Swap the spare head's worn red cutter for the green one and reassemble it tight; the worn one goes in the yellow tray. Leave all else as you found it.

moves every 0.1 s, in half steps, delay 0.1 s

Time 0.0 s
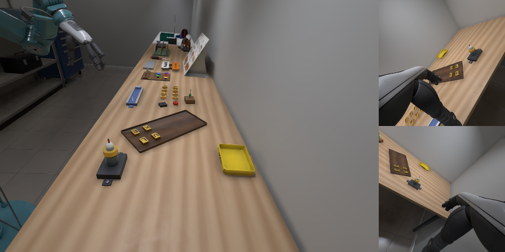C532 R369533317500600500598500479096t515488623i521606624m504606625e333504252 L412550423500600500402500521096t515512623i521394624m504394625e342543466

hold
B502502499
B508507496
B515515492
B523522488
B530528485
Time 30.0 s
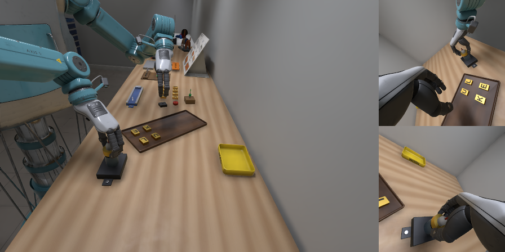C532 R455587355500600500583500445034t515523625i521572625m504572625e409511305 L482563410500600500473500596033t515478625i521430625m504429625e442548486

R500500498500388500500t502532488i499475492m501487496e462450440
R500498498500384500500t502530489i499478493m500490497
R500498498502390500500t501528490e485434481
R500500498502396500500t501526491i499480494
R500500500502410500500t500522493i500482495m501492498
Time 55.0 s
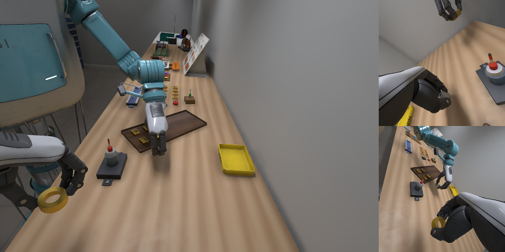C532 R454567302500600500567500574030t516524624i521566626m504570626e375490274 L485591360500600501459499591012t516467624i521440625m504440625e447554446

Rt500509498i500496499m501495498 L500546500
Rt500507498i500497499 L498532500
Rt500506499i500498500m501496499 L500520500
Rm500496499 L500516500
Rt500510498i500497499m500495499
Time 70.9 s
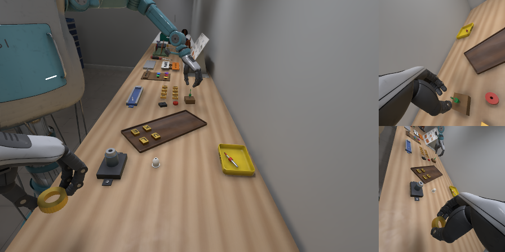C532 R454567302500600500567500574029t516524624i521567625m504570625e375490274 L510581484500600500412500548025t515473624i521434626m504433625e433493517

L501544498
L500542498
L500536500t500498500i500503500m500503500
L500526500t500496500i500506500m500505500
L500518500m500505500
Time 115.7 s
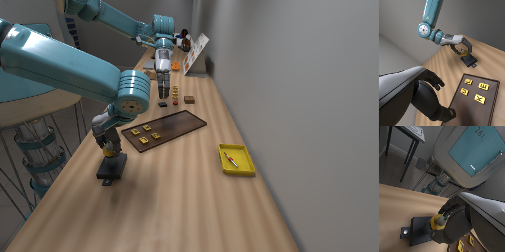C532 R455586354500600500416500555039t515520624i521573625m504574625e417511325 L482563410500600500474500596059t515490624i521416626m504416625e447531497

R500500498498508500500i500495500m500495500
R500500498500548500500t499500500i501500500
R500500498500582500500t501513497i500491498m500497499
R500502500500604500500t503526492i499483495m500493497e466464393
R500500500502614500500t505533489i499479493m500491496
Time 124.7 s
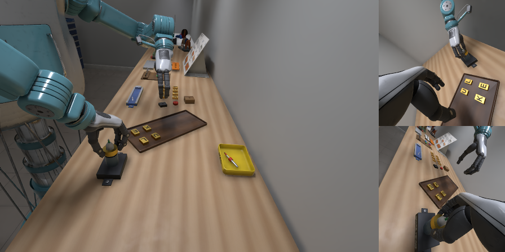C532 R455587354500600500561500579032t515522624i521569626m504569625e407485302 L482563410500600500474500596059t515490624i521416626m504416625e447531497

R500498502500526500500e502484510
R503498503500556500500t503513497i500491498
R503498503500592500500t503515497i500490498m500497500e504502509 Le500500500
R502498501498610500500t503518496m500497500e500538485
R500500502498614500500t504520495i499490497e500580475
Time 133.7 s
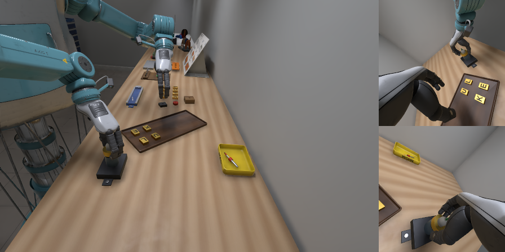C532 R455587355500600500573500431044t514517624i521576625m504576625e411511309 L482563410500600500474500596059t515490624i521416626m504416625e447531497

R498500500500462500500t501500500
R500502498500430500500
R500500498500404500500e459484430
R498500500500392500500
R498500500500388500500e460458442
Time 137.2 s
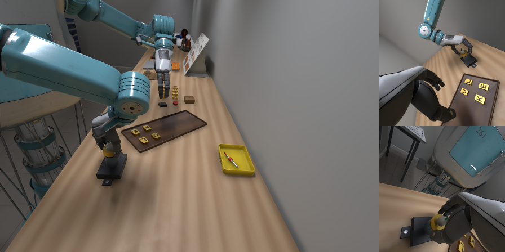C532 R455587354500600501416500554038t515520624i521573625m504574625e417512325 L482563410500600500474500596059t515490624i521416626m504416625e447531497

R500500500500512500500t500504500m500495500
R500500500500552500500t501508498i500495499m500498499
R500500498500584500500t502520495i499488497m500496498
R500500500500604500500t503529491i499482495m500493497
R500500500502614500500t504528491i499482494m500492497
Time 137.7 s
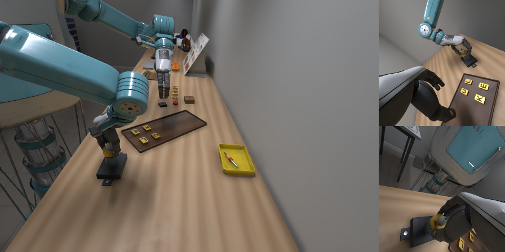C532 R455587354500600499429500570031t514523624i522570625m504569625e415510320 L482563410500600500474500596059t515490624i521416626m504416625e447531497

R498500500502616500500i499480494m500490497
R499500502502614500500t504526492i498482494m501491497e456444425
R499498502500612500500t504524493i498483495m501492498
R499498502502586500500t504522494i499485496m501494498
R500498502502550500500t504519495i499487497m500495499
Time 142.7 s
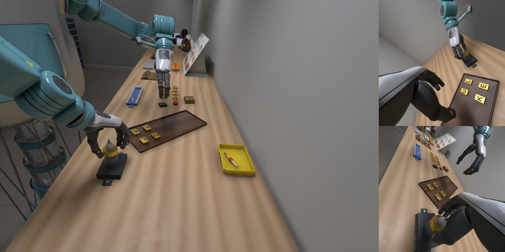C532 R455587355501600501558499582046t515516624i522577626m504577625e408484305 L482563410500600500474500596059t515490624i521416626m504416625e447531497

R500502498499484502500
R500500498498484500500
R500500500500484500500
R500500500500484500500
R500500500500484500500e501512496 Le500500498
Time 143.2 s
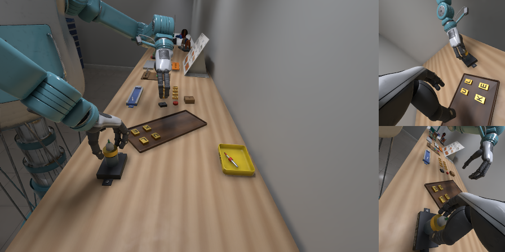C532 R455587354500600500545500589046t515516624i522577626m504577625e408485305 L482563410500600500474500596059t515490624i521416626m504416625e447531497

R500500502500464500500
R500500502502428500500e505548497
R500500502502400500500e511580503
R501502496498390500500e516596521
R501502496498386499500e523594550
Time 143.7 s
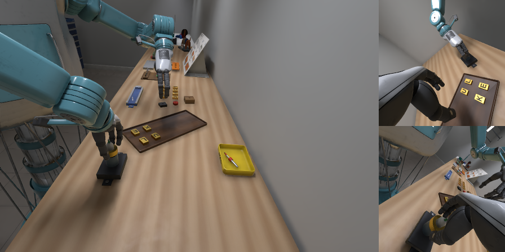C532 R455587355500600501489499599046t515516624i522577626m504577625e409495305 L482563410500600500473500596059t515490624i521416626m504416625e447531497

R499502496498386500500e529582579
R500500500498394500500t500506500i499494500m501495500e528566594
R499500502498408500500
R499500502498432500500i500494500m500495500
R500498502498462500500t500504500i500495500m500495500
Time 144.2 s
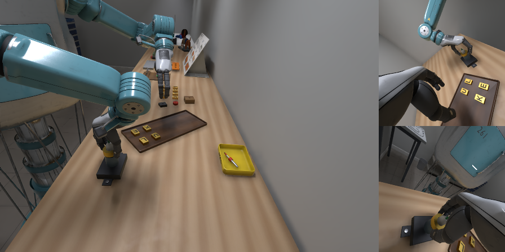C532 R455587354500600500415500553037t515521624i521572626m504573625e416514323 L482563410500600500474500596059t515490624i521416626m504416625e447531497

R500500502500498500500t500499500i500498499m500498500
R500500500500536500500t501512498i500490498m500497499
R500500498500568500500t502525493i499482495m500493498
R500500500500590500500t504533489i499478493m500491497
R500500500500602500500t504529490i499479493m500492497
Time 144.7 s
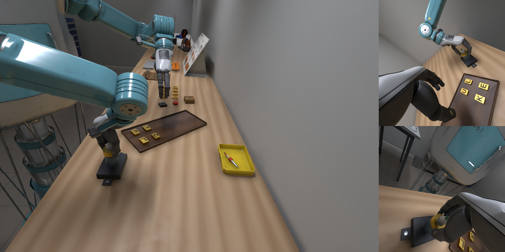C532 R455588354500600500429500570031t513524624i521570626m504569625e415513321 L482563410500600500474500596059t515490624i521416626m504416625e447531497

R500498500502606500500t505528491i499479494m500491497
R499498502502606500500t505524493i499481495m501493498
R499498502502606500500t505521494i499483495m501494498
R499500502502606500500t504518495i499485496m501495498e472432454
R499500504502602500500t504515497i499488497m500497499
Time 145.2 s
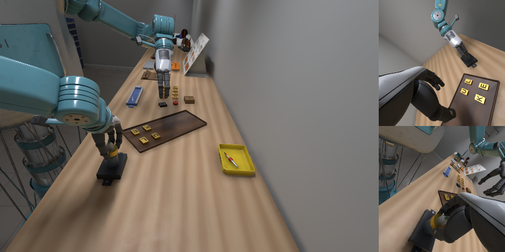C532 R455588354500600499515501599030t514524624i522569626m504569625e404506297 L482563410500600500474500596059t515490624i521416626m504416625e447531497

R499498504502588500500t504512498i498490498m500498500
R499498502502558500500i498491498
R499498502502532500500i499492498
R499498502500520500500t504512497i500493498m500498499
R500498502500518500500e511478526
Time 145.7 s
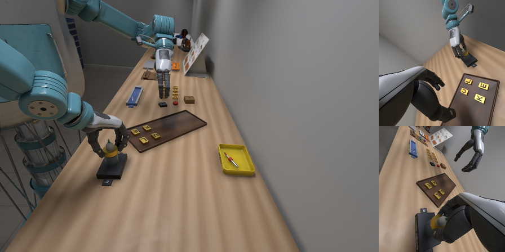C532 R455587354500600501566499575032t514522625i521569626m504569625e407485303 L482563410500600500474500596059t515490624i521416626m504416625e447531497

R500498502500518500500e505490513
R500500500498518500500t504514497i499490498m500497499e500498502
R498500500498518500500t504520495i499487496m500495498e495506489
R499498502500518500500t503517496i499489497m500497499
R499498502500520500500t503515497
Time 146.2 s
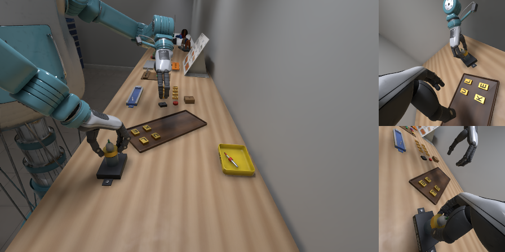C532 R455588354500600500577500564031t515523624i521569625m504569625e408483305 L482563410500600500473500596059t515490624i521416626m504416625e447531497

R500498502500520500500
R500498502500528500500e499504496
R503498503502558500500e496526483
R503500503502588500500t503517496e495562472
R500500502500602500500t504519495i499488497m500496499e495596472
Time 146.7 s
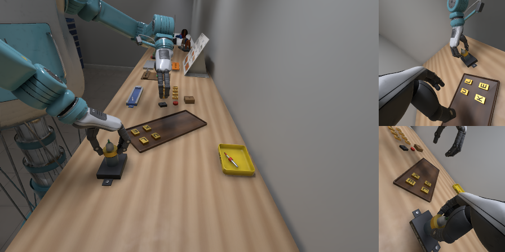C532 R455587354500600500594500533031t515522624i521568625m504568625e407485303 L482563410500600500474500596059t515490624i521416626m504416625e447531497

R500500502500600500500t504521495i499488497e499608488
R500498500500588500500e504596509
R500498502500574500500t504519495e505584519
R500500502500564500500t504518496
R500500500500554500500t504516496i499488497
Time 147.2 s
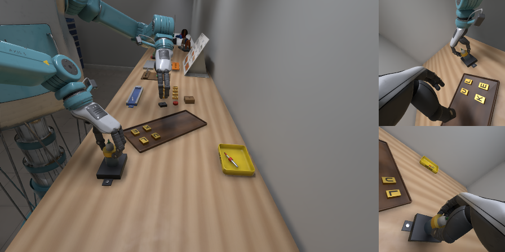C532 R455588354499600500590501457031t514524624i521569626m504569625e407508302 L482563410500600500473500596059t515490624i521416626m504416625e447531497

R500500500500546498500
R500500500500536498500t505515497
R498500500500520500500i499489498m501496499
R498500500500508500500t506514497
hold
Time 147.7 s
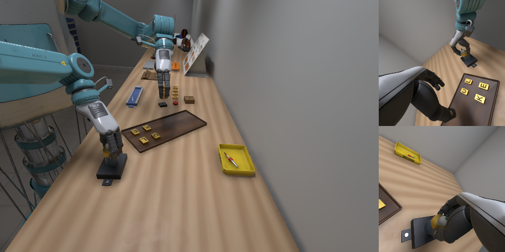C532 R455588354500600500573500432031t513524624i522569626m504570625e410515308 L483563410500600500474500596059t515490624i521416626m504416625e447531497

Rt506512497i499490497
Rt506510498i499491498m500496499
R500500500t502505499i499496499m500498499
Rt499500500i500501500m500501500
Rt500499500i500501500
Rt500498500i500502500m500502500
Rt501498500i500502500m500502500
Rt500496500i500504500m500504500
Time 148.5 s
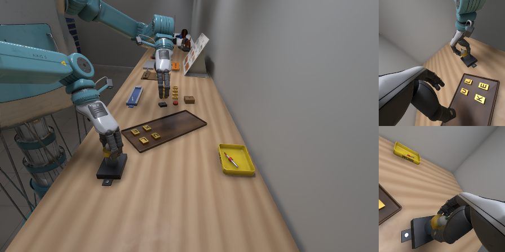C532 R455588354500600500573500432036t513521624i522572626m505572626e410515308 L482563410500600500474500596059t515490624i521416626m504416625e447531497

Rt501491500i499510499m500509500
Rt501487500i499514499m500513500
Rt502483500i499516499m500516499
Rt501482500i500517500m500517500
hold
Rt500493500i500506500
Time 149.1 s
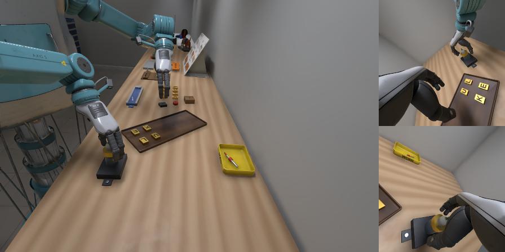C532 R455588354500600500573500432072t515504624i521591625m505591625e410515308 L482563410500600500474500596059t515490624i521416626m504416625e447531497

hold
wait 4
R500498500
R500490500
R500480500
R500466500
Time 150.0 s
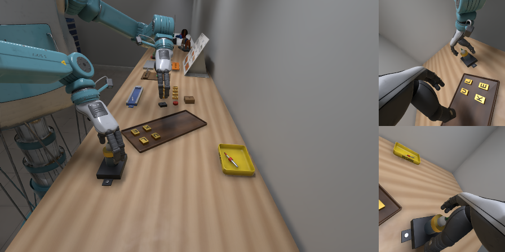C532 R455587355500600500573500432086t515496624i521597625m504597626e410515308 L482563410500600500474500596059t515490624i521416626m504416625e447531497

R500452500e502468493
R500436498e502458491
R497424497e499454488
R483424484e489456474
R466434463e476458457
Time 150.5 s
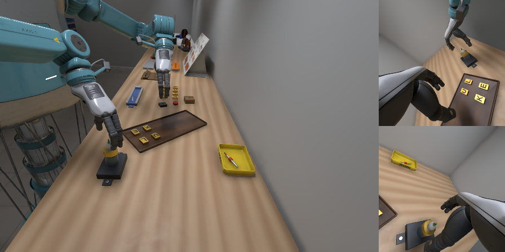C532 R455573354500600500573500432086t515496624i521597625m505597626e410506306 L482563410500600500474500596059t515490624i521416626m504416625e447531497

R450454443
R441470433
R442482436
R452488448
R466492463
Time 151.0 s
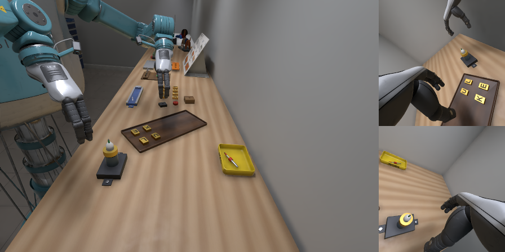C532 R443561341501600500573500432086t515496624i521597625m505597626e399499291 L482563410500600500474500596059t515490624i521416626m504416625e447531497

R479494476e479488483
R491496488
hold
hold
hold
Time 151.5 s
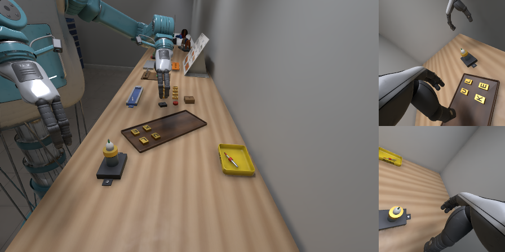C532 R437560335500600500573500432086t515496624i521597625m505597626e393497285 L482563410500600500474500596059t515490624i521416626m504416625e447531497

hold
hold
hold
hold
hold
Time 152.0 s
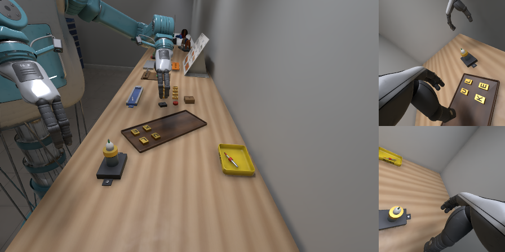C532 R437560335500600500573500432086t515496624i521597625m505597626e394497285 L482563410500600500474500596059t515490624i521416626m504416625e447531497

hold
hold
hold
hold
hold
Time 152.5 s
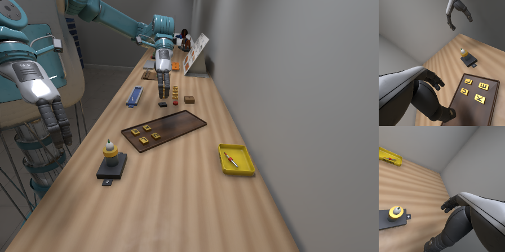C532 R437560335500600500573500432086t515496624i521597625m505597626e394497285 L482563410500600500474500596059t515490624i521416626m504416625e447531497

done
